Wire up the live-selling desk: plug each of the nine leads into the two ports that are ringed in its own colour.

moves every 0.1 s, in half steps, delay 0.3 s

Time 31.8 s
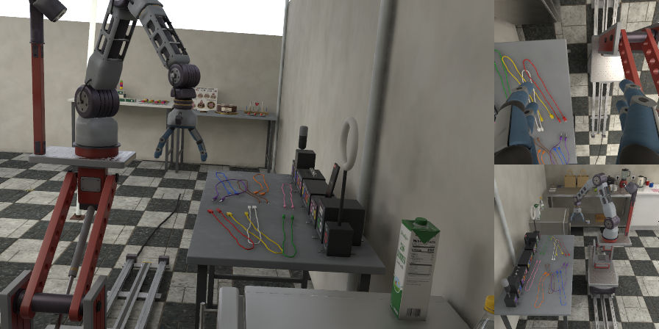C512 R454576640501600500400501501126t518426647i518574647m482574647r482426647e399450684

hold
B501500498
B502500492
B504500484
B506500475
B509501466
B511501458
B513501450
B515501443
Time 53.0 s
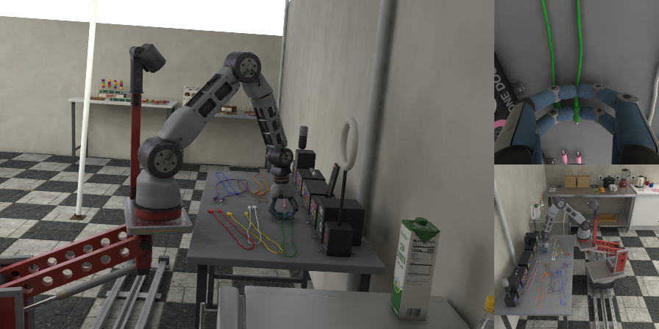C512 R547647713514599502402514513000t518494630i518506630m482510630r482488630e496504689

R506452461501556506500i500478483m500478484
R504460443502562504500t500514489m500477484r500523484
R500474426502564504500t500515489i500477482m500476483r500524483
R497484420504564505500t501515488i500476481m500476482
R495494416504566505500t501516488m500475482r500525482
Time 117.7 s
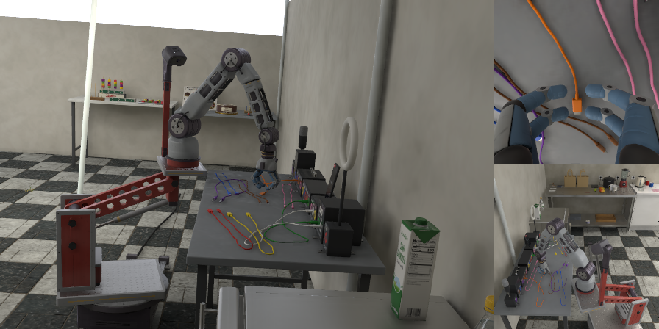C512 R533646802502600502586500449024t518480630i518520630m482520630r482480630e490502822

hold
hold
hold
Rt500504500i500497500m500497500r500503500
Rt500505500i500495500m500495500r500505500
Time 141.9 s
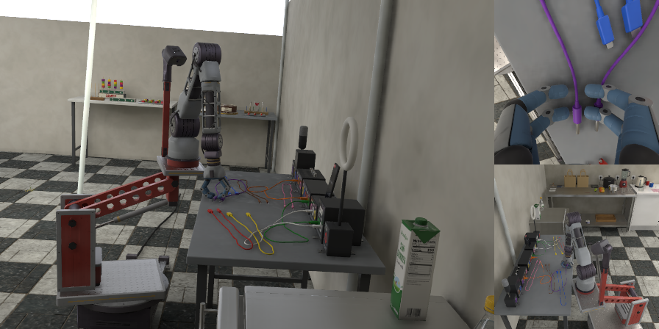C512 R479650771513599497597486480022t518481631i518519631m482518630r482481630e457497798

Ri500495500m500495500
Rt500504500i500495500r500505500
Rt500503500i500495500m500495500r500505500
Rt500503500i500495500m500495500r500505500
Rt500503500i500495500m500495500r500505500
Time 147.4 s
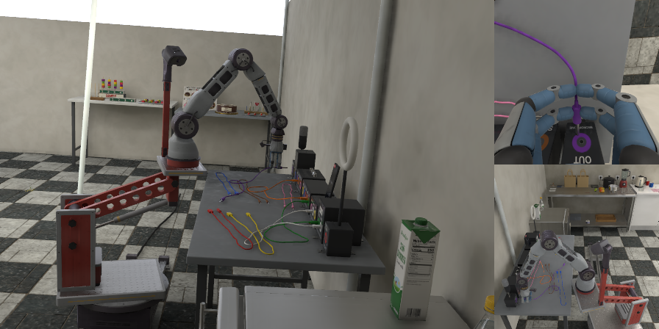C512 R550638888500600500498500600000t518493632i518506632m482512631r482488631e495501872

Rt500524478i500466466m500467471r500533471
Ri500465465r500534470
Rt500524477i500465464m500467470r500534469
R507500502500500503500i500465463m500466468r500535468
R517500506498500504500t500525476i500464462
R521500505498500504500r500535467
R517500503t500526475i500464461m500465467r500536466
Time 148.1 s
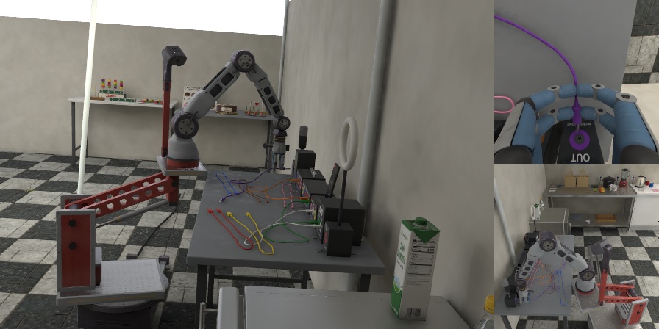C512 R552639888500600500498500600000t518493632i518506632m482512630r482488631e496502872

R514500500i500463460m500464466r500536465
R511500500t501526474i500463459m500464465
R508500500m500464464r500537464
Rt500527474
hold
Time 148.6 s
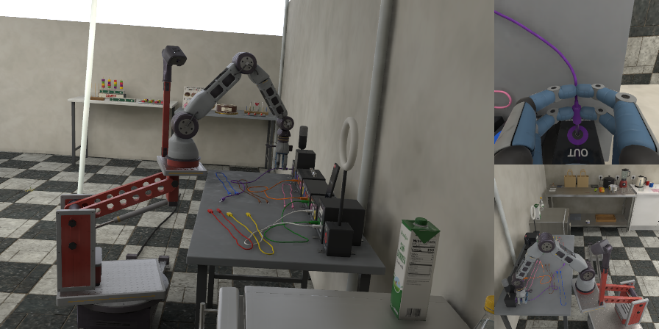C512 R556639889498600500498500600000t518493631i518506632m482512630r482488631e499504872

Rt499527475
hold
hold
R507500499i500463458
R513500499t500526473m500463464r500537463
R517500500i500462457
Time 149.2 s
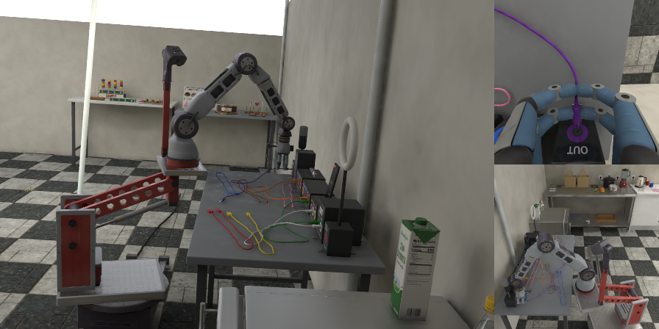C512 R556639889498600500498500600000t519495632i518506632m482512630r482488631e499504872

R520500501
R523500501
R523500501t499527473
R524500499r500537463
R527498499
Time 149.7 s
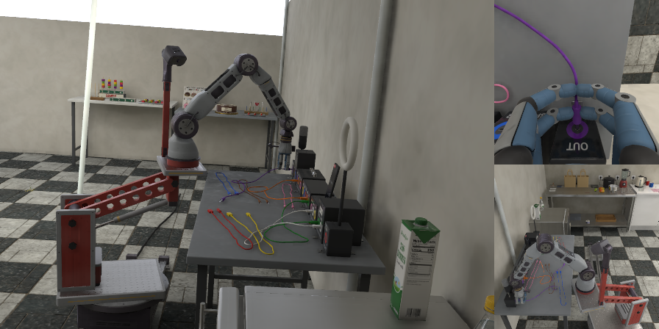C512 R559639889498600499498500600000t519494632i518506632m482511630r482488631e501506872

R527498499
R525498501
hold
R520498501r500537464
hold
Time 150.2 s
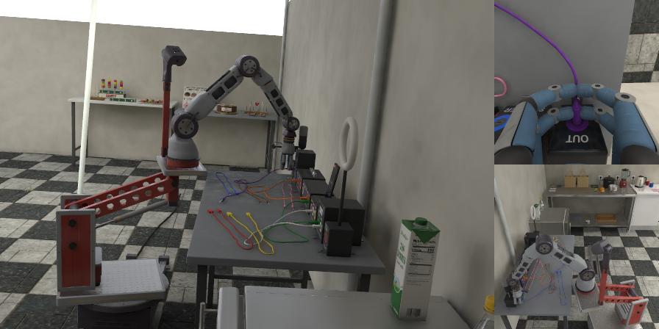C512 R562639889497600499498501600000t519494632i518506632m482511630r482488630e503508872

hold
R508498500
R500498500
R499498499
R499498499
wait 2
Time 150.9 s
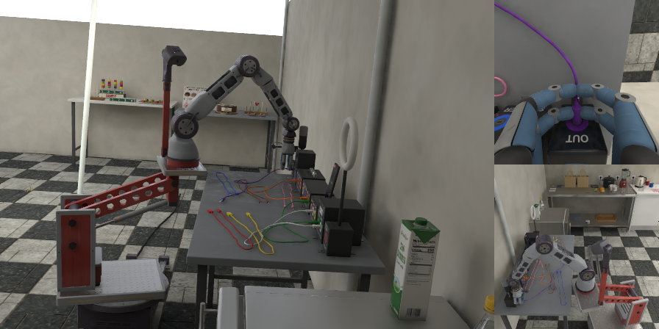C512 R562639889498600500498500600000t519494632i518506632m482511631r482489631e502507872

R501498499t500524478i500465463m500466468r500534468
Rt500511488i500480482m500479484r500521484
R503498500t500494497i500503496m500499497r500501497
Rt500487499i500513499m500507500r500493500
R503500500t499487500i500515500m500508500r500492500
R500498500m500509501r500491501
R494488500t500497500i500505500m500504500r500496500
R486476500500502500500t500501500m500501500r500499500
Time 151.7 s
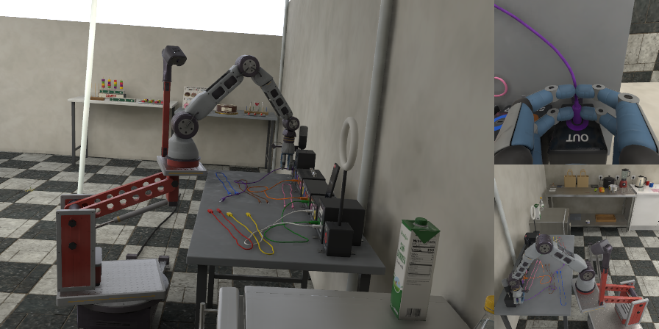C512 R563639889498600500498500600009t519486630i518511630m482514630r482486630e502507872

R476466495501506499500i500499500m500499500r500501500
R469462488501514499500
R459472465500522500500m500499500r500501500
R451486442500530500500
R444496421499534499500
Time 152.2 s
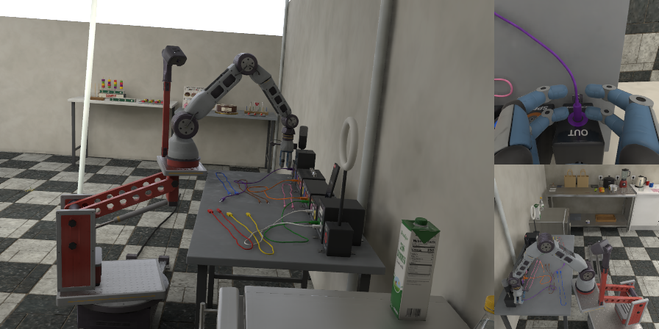C512 R558633888499600500503500600022t518481631i518519631m482519630r482481631e497502871

R440496411499538499500
R438500405500540500500
R438500405500542500500
R438502405497540500500
R438500405497540500500
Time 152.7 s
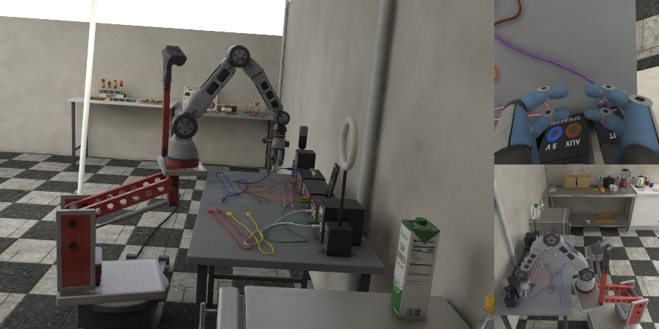C512 R546631871500600500529500596021t518482631i518519631m482519630r482481631e488494861

R439502403499540499500
R442502404499542499500
R443502405497540500500
R442502404499540501500
R443502402499540501500
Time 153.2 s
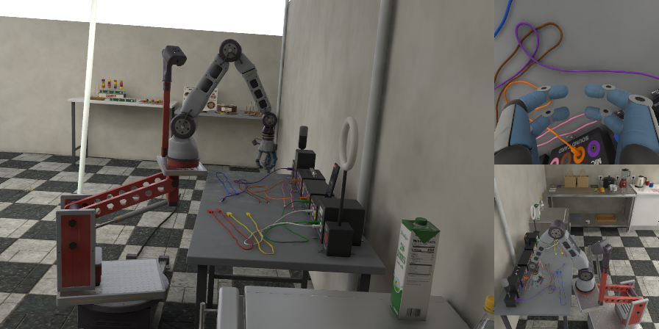C512 R531631847501600500560499580021t518482631i518519631m482519630r482481631e479489849

R445502401497540500500
R446504402497540500500
R445504401497540500500
R444506399497540500500
R442508401497540500500
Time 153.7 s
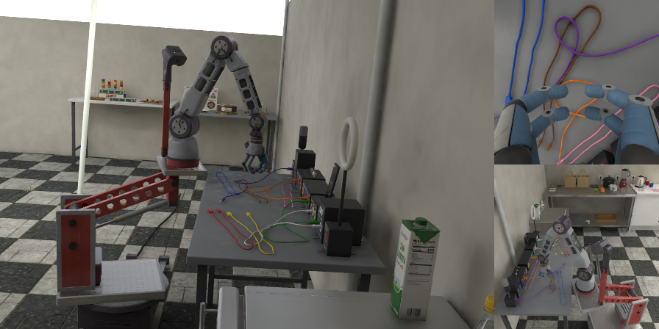C512 R516632820501600499586500551021t518482631i518519631m482519630r482481631e472487837

R439510403497542500500
R436510406499542501500
R435514408499540501500
R438516410499540501500
R443520419497538500500
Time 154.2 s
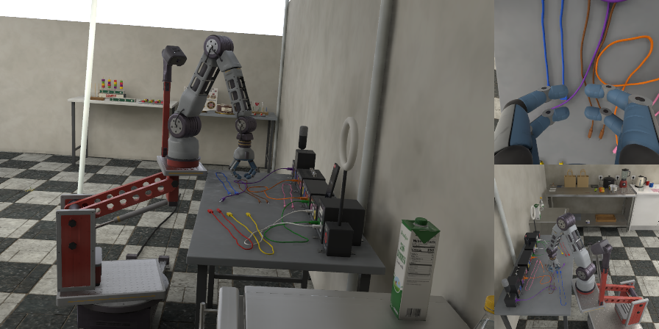C512 R503634797501600498598500521021t518482631i518519631m482519630r482481631e466488824

R451522431497534500500
R463524449497526500500
R474524467499518501500
R488516484499510501500
hold
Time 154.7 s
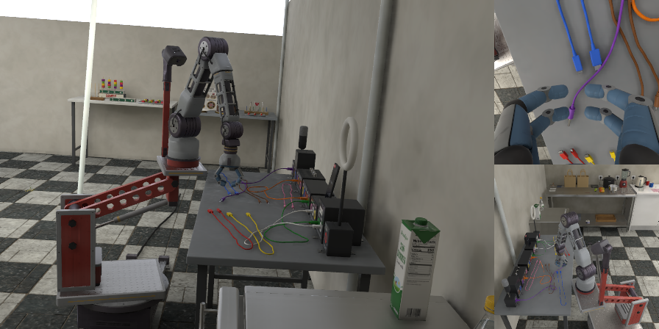C512 R489639777500600497599499489021t518482631i518519631m482519630r482481631e462492810

hold
R506508486499504501500
R509520472499510501500
R509530472500514500500
R505534485500514500500
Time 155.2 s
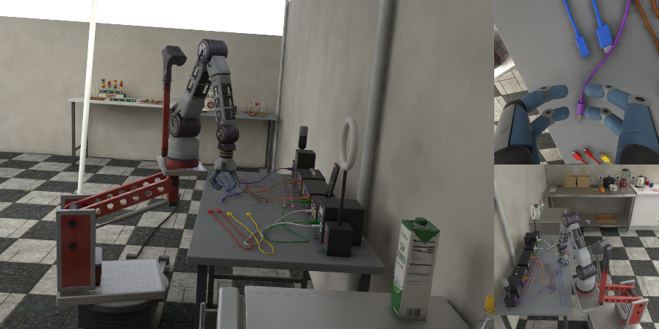C512 R486641774499600497598500482021t518482631i518519631m482519630r482481631e463494807

R503532494
R501526499500504500500
hold
R500504500
hold
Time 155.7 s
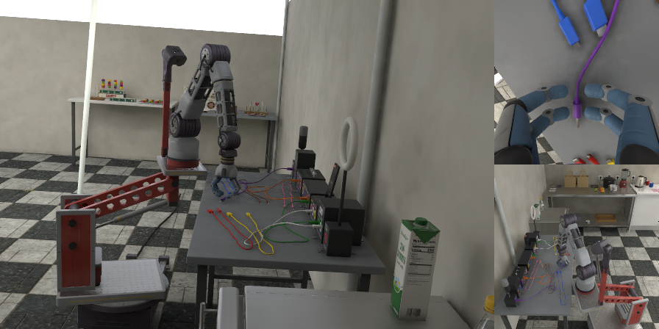C512 R488649769499600497596501473021t518482631i518519631m482519630r482481631e467499800

hold
Rt500503500i500496500m500497500r500503500
Rt500504500i500495500m500495500r500505500
Rt500504500i500495500r500505500
Rt500504500i500495500m500495500r500505500
Ri500495500m500495500r500505500
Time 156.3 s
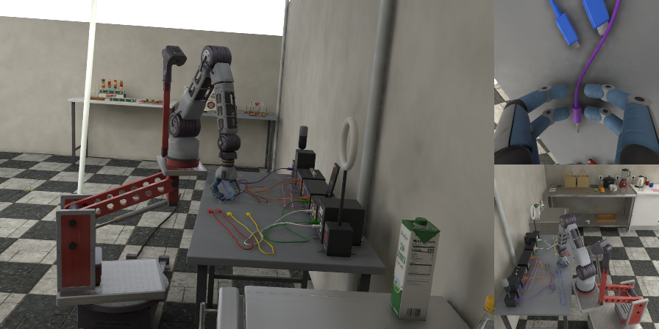C512 R488650769499600497596500473016t518484631i518516631m482517630r482483631e468500800

Rt500503500i500495500m500495500r500505500
Rt500503500i500495500m500500501r500501500
Rt500504500i500495500m500501500r500500499
Rt500504500i500495500
Rt500504500i500494500m500500499
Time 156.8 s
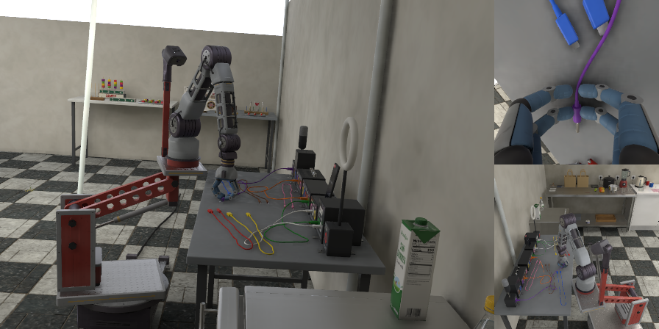C512 R488650769499600497596500473005t518489631i518510631m482512631r482488631e468500800

Rt500504500i500494500
Rt500505499i500494499
Rt500501498i500497498
Rt500505495i500492494m500494497r500506497
Rm500493497
